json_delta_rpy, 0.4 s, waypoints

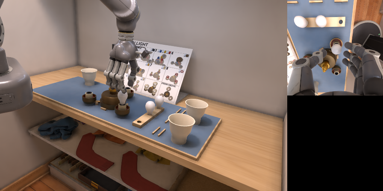R 515 41 155, 0 0 -100, -96 -29 0, 52, tips 0 -39 176, 30 37 178, 0 37 178, -30 37 178. Base. Camera 77 -646 440, 57 73 -38, 80 -60 6

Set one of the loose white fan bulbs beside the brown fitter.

{"arm": {"position": {"x": 14.9, "y": -13.8, "z": 5.2}, "rotation": {"roll": 0.0, "pitch": 0.1, "yaw": 44.8}, "thumb": {"thumb_x": 0.0, "thumb_y": 0.5, "thumb_z": -0.1}, "index": {"index_x": 0.0, "index_y": 0.2, "index_z": 0.0}, "middle": {"middle_x": 0.0, "middle_y": -0.1, "middle_z": -0.7}, "ring": {"ring_x": 0.0, "ring_y": 0.2, "ring_z": 0.0}}, "base": {"forward": 0.1, "left": 0.0, "turn_left": 0.0}}
